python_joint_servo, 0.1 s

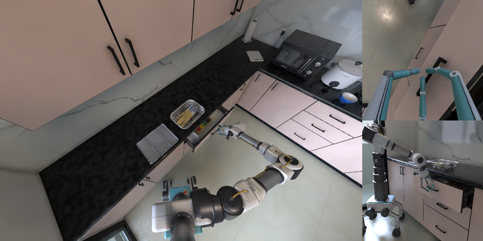R joints 78 77 -100 103 85 -41 -13, 571 -438 64, 31 25 -92, 73 56 40, 18, tips 0 -15 199, 14 8 199, -13 8 200. Torso joints 285. Base. Camera 121 -20 1164, 50 -5 -87, -12 -99 -1
arm.servo_j([1.353, 1.345, -1.754, 1.793, 1.482, -0.717, -0.223])
arm.gripper.move(0.018)
arm.move_thumb(0.000, -0.015, 0.199)
arm.move_index(0.014, 0.008, 0.199)
arm.move_middle(-0.013, 0.008, 0.200)
torso.move(0.285)
base.move(0.000, 0.000, 0.000)

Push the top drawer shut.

arm.servo_j([1.395, 1.262, -1.795, 1.748, 1.482, -0.644, -0.184])
arm.gripper.move(0.023)
arm.move_thumb(0.000, -0.016, 0.199)
arm.move_index(0.014, 0.012, 0.200)
arm.move_middle(-0.015, 0.013, 0.200)
torso.move(0.283)
base.move(0.000, 0.000, -0.001)
